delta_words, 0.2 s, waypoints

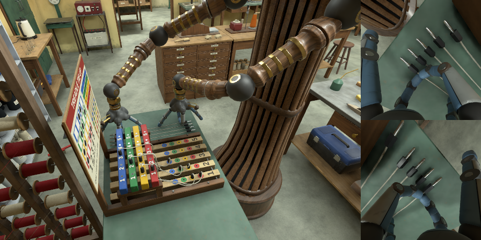R -353 846 914, 2 100 -7, -27 7 96, 0, tips 0 -7 165, 132 0 169, 0 8 165, -136 0 166. L -2 846 1010, 2 100 -7, 24 -7 -97, 0, tips 0 7 164, 134 0 167, 0 -8 164, -135 0 166. Base. Camera 853, 0 63 77, 100 1 0

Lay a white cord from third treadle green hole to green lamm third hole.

R right 7 up 26 away 2 ccw 2 tipleft 1t500515487i495500503m500478482r508500505 L right 3 up 20 away 1 ccw 3 tipleft 1t500485487i492500505m500521481r508500505 B500500500
